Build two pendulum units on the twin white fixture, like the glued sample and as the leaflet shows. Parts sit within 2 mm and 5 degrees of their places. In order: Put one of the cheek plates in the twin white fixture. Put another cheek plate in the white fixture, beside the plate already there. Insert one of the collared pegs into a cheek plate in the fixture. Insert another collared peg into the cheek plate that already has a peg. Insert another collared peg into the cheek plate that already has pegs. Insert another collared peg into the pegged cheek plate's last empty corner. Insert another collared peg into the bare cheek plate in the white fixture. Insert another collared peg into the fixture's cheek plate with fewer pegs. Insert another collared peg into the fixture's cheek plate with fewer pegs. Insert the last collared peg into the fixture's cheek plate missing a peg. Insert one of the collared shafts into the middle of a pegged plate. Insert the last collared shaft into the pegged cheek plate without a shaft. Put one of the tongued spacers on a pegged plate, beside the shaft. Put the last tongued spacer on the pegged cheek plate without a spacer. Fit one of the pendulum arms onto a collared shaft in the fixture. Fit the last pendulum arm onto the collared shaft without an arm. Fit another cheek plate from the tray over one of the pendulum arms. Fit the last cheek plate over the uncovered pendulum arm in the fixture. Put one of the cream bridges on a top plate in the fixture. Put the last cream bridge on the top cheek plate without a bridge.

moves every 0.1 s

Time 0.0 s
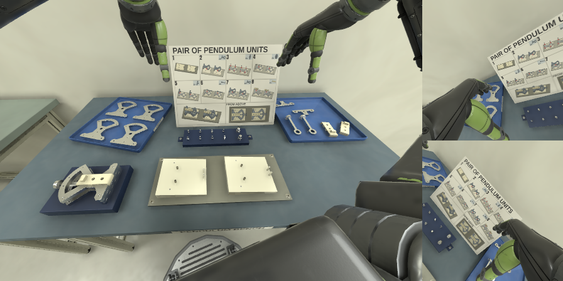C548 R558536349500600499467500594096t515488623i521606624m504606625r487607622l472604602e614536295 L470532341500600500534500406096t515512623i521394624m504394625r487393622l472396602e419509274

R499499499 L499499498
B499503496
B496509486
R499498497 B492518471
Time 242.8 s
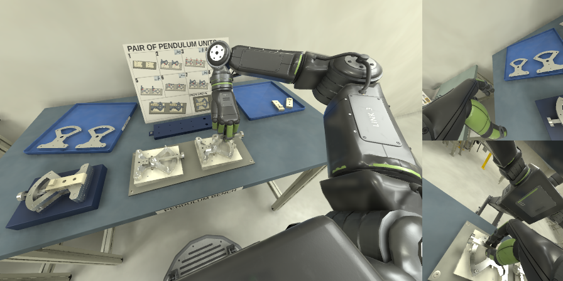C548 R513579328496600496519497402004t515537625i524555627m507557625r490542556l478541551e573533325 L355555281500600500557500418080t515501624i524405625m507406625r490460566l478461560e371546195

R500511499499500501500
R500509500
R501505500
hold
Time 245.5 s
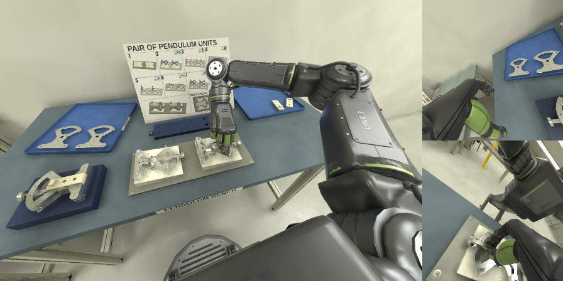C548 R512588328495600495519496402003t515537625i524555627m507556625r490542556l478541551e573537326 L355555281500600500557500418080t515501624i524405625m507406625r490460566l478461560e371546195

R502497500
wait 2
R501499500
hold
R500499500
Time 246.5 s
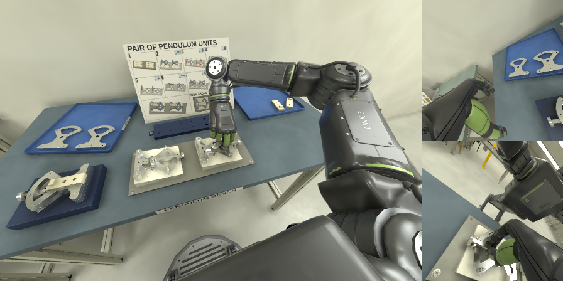C548 R512587328495600495519496402004t515537625i524555627m507557625r490542556l478541551e573537326 L355555281500600500557500418080t515501624i524405625m507406625r490460566l478461560e371546195

hold
R503499499
R503499500
hold
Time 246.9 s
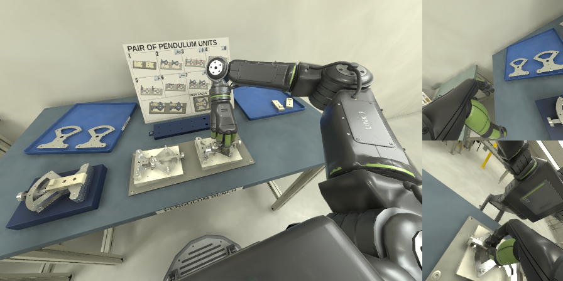C548 R512587327495600495519496402004t515537625i524555627m507557625r490542556l478541551e573537326 L355555281500600500557500418080t515501624i524405625m507406625r490460566l478461560e371546195

R501501500
R500502500
R500502500
R500502499
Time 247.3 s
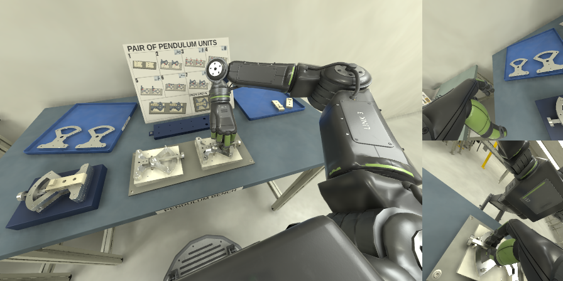C548 R512588328495600495519496402004t515537625i524555627m507557625r490542556l478541551e573538326 L355555281500600500557500418080t515501624i524405625m507406625r490460566l478461560e371546195

R501502499
hold
hold
hold
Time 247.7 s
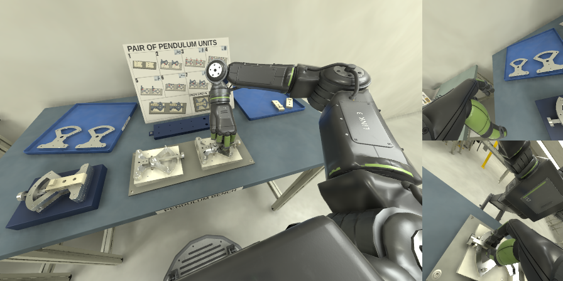C548 R512589328495600495519496402004t515537625i524555627m507557626r490542556l478541551e573538326 L355555281500600500557500418080t515501624i524405625m507406625r490460566l478461560e371546195

Rt502507498i499496498m499497498
Rt500501500i500499500m500499500
Rt500498500i500502500m500502500
Rt500496500i500504500m500504500
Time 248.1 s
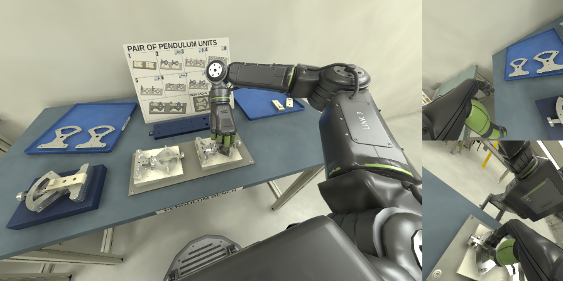C548 R512589327495600495519496402007t515535625i524556627m507558626r490542556l478541551e573538326 L355555281500600500557500418080t515501624i524405625m507406625r490460566l478461560e371546195

Rt500494499i500512500m500507499r500499502l500499501
Ri499507499m500504500r500497503l501497503
Rt500498500i499502499m500502500r500499506l500498505
Rt500501500i500498499r500499504
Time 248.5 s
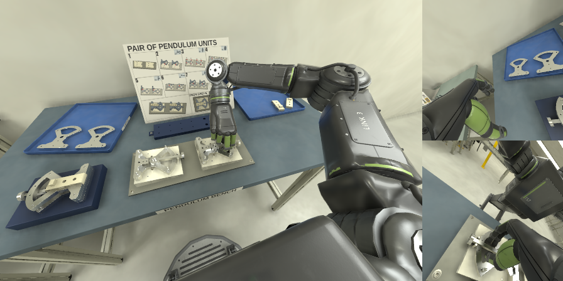C548 R512589328495600495519496402017t515530624i523563626m506562625r490540561l478539555e573538326 L355555281500600500557500418080t515501624i524405625m507406625r490460566l478461560e371546195

Rr500500503l500500502
Rr500500502l501500502
Rr500500502
Rm500501501r500500502l500500502
Rr500500502l500500502
R501495500r500500502 L502500502500499500500t500488500i500512500m500512500
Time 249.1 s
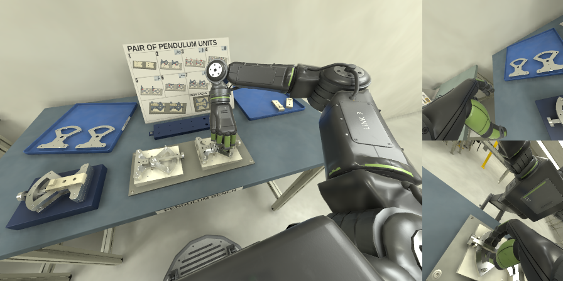C548 R512589328495600495519496402016t515532624i524562625m506562625r490540565l478539559e573538326 L355555281500600500557500418079t515500624i524406625m507407625r490460566l478461560e371546195

R502489500 L502502507500496500500
R504480501500503500500m500499500 L502506517500491500500t500496500i499500500m500502500
R509473504500508500500 L502510528500486501500t500495500i499502500m500502500r500500499l501500499
R515474507499517499500e519489491 L503514538500482501500t500497500i500504500m500503500r499500500l501500500
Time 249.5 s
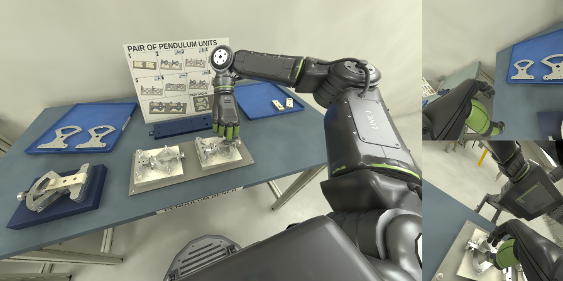C548 R514580329495600495511496401015t515532624i524562625m506562626r490540566l479539559e575536325 L355559290500600500569500428060t515490624i523414625m507415625r490460566l479461559e370545202

R522482510499528499500e530493487 L503517544500478501500t500495500i500503500m499504500r500500499
R527488513499535498500e537498483 L503518547500477501500t500499500i500503500m500502500r500500501
R529489513499538498500e539501480 L503518547500477501500t500495500i500503500m500503500r501500500
R529489513499539498500e539502477 L502518546500476501500t500501500i501500500m500501500
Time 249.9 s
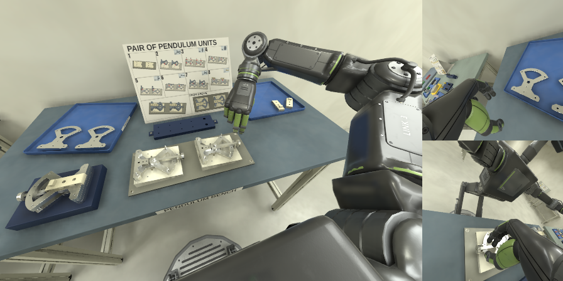C548 R525575334496600496459495409015t515532624i524562625m506562626r490540566l479539559e590534318 L355568310500600499590500456051t515486624i523419626m506419625r490460566l479461560e369542223

R529489513499539498500e537503475 L502518546501476501500t500501500i501500500
R529489513499538498500e535503473 L503519546501477501500m500499500r499500500
R529488513500538498500 L502518545501478501500i500501500
R529489513500539498500 L502518539501480501500
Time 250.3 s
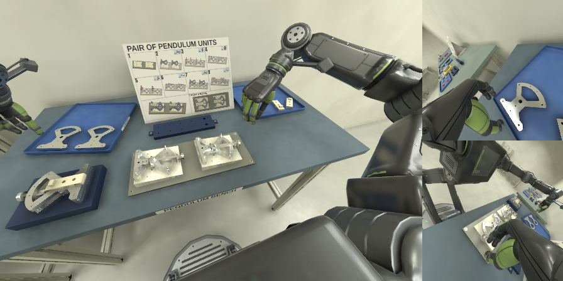C548 R537570340497600497416496446015t515532624i524562625m506562626r490540566l479539559e605535306 L356576330499600500599501488054t515487624i524418626m506419625r490460566l479461560e377542248

R528489513500539499500 L501520530500484501500
R528488512500539499500 L500518519500490501500
R528488512500539499500 L499514509501495501500
R528488512500539498500 L499509502
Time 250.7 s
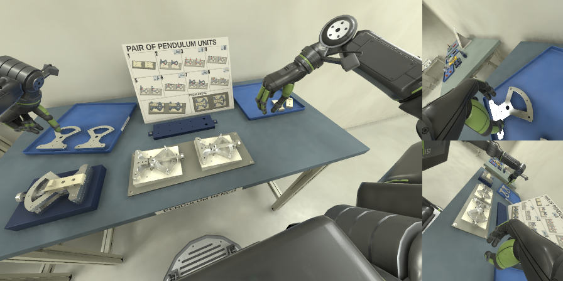C548 R550566347497600498400497502015t515532624i524562625m506562626r490540566l479539559e616540294 L355583338498600500600502502053t515487624i524419626m506419625r490460566l479461560e384544261

R527488512500539498500
R527488512500538499500
R527489513500538499500
R527489513500539499500
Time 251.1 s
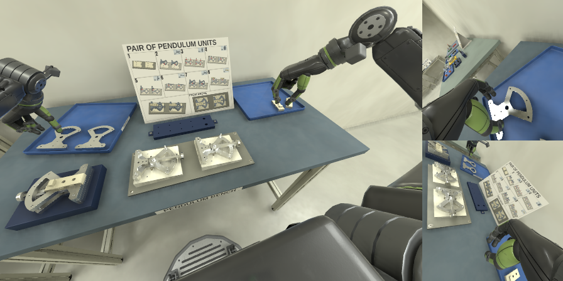C548 R562562353498600499418499557015t515532624i524562625m506562626r490540566l479539559e621544287 L355584338498600500600502501053t515487624i524419626m506419625r490460566l479461560e384545261

R527488513500539499500
R527488512500539499500
R527488512500538499500
R524490511500535499500
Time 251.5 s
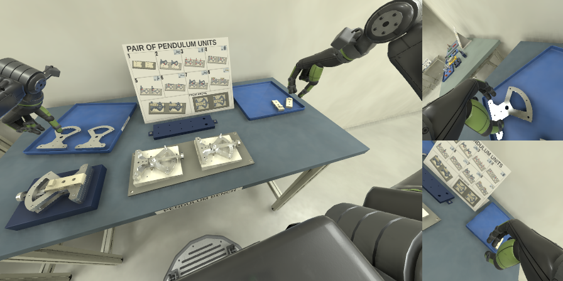C548 R574557359498600499462500592015t515532624i524562625m506562626r490540566l479539559e622546284 L355584338498600500600502501053t515487624i524419626m506419625r490460566l479461560e384545261

R520491510501530499500
R515493507501522499500
R509495504500514499500
R505497501500508499500
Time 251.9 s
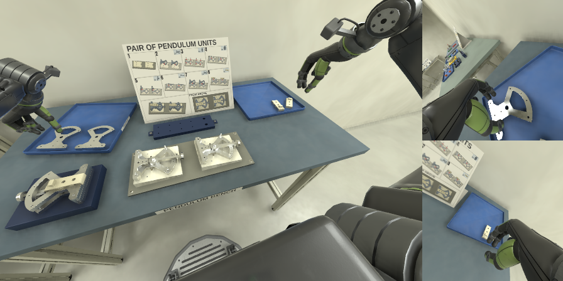C548 R580555362499600500490500600015t515532624i524562625m506562626r490540566l479539559e622545285 L355584338498600500600502501053t515487624i524419626m506419625r490460566l479461560e384545261

hold
hold
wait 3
R497498498 L499499498
hold
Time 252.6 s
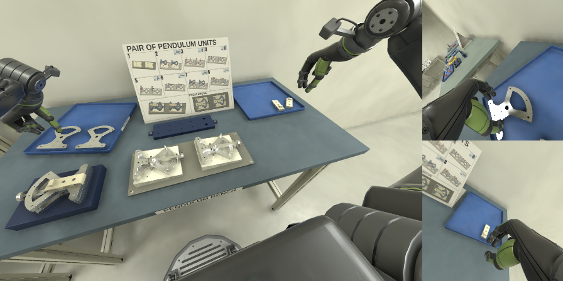C548 R580555362499600500491500600015t515532624i524562625m506562626r490540566l479539559e622544285 L355584338498600500600502501053t515487624i524419626m506419625r490460566l479461560e384545261

L500499498
hold
hold
hold
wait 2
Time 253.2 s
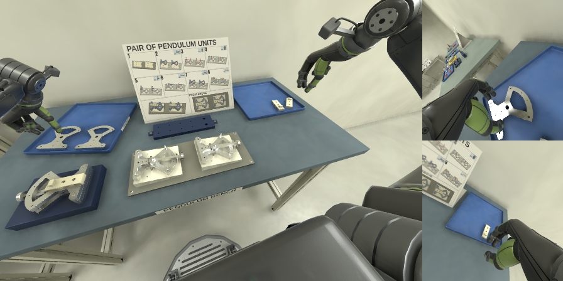C548 R579555362499600500491500600015t515532624i524562625m506562626r490540566l479539559e622544285 L356584338498600500600502501053t515487624i524419626m506419625r490460566l479461560e384545261

L499505499
L498512499
R499499499 L497521500500499499500
L497525500
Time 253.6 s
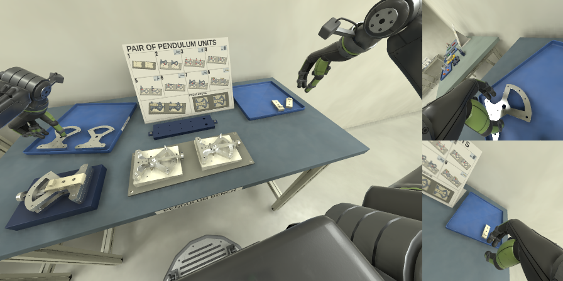C548 R579555362499600500491500600015t515532624i524562625m506562626r490540566l479539559e622544285 L355591338499600500600501502053t515487624i524419626m506419625r490460566l479461560e384548261

L499521500
L499512499
L500505499
hold
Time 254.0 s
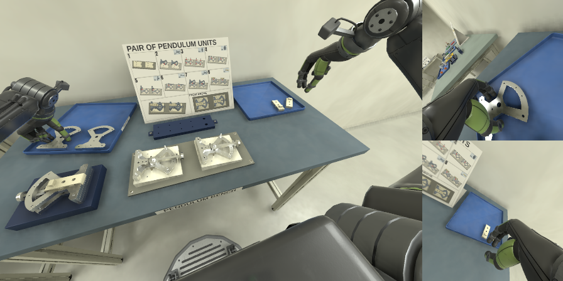C548 R579555362499600500491500600015t515532624i524562625m506562626r490540566l479539559e622544285 L355596338498600500600502502053t515487624i524419626m506419625r490460566l479461560e384551261

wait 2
Lt500495500i499505500m500505500
hold
Li500505500m500505500
Lt500496500i500505500m500505500
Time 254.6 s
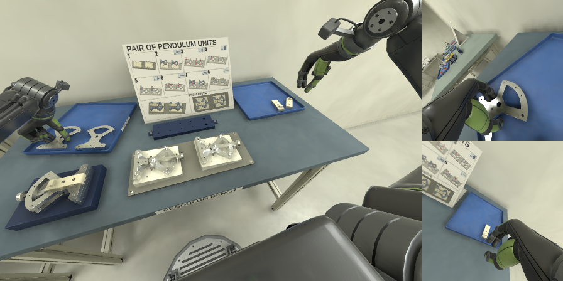C548 R579555362499600500491500600015t515532624i524562625m506562626r490540566l479539559e622544285 L355596338499600500600501502045t515484625i524424626m506424625r490460566l479461560e384551261

Lt500496500i500506500m500505500
Lt500495500i500506500m500505500
Lt500495500i500501500m500500499
Lt500495500m500499500
